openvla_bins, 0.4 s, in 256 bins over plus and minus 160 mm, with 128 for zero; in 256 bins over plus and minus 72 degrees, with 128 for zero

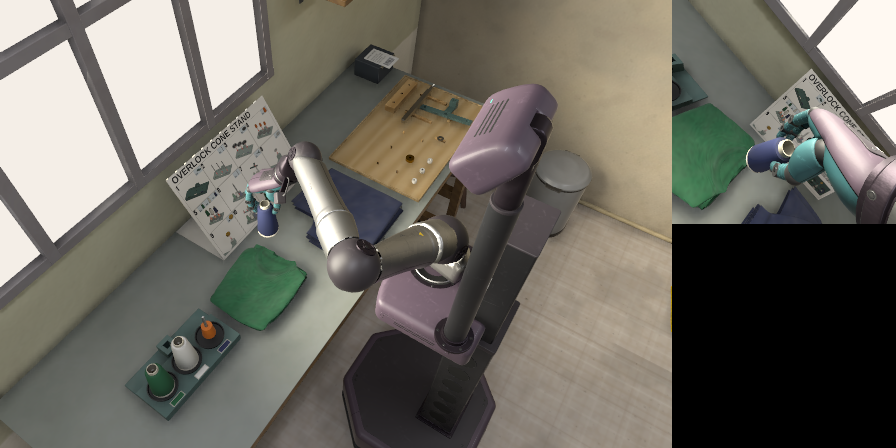R -186 -42 1432, -1 60 80, -96 -23 16, 35, tips 15 20 124, 24 70 126, 6 70 125, -10 43 56, -22 42 51. Base. Camera 1363, 1 -61 -79

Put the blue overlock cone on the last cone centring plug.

90 179 85 129 119 115 54 128 128 128 128 128 128 128 128 128 128 128 128 128 128 128 128 128 128
